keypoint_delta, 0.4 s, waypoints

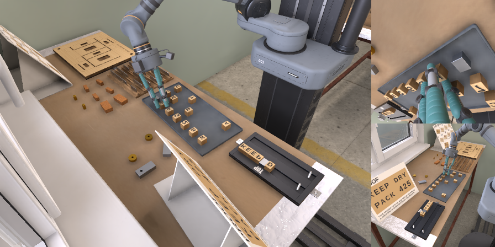R -105 641 797, 29 88 -37, -54 47 70, 31. Base. Camera 1474, -2 69 73, 100 3 0

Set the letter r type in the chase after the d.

R520460480497503504503497496 B500501500
